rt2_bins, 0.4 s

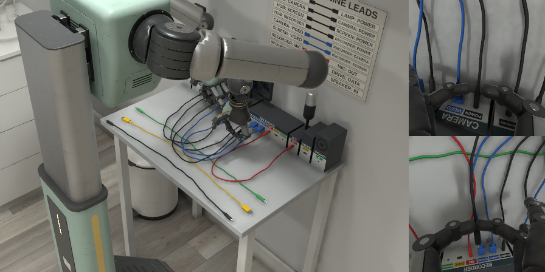R 442 -73 73, 10 13 -99, -4 99 12, 0, tips 0 -11 129, 23 78 145, 0 6 131, -23 77 146. L 547 158 30, -3 -25 -97, -3 97 -25, 14, tips 0 16 129, 23 -96 135, 0 -15 131, -23 -101 131. Base. Camera -555 -1086 1156, 51 60 -61, 77 -64 2

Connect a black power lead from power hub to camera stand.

0 128 128 128 128 128 128 255 128 128 128 128 128 128 128 128 128 128 128 128 119 129 145 128 128 128 224 128 128 128 128 128 129 128 128 128 128 128 128 128 128 128
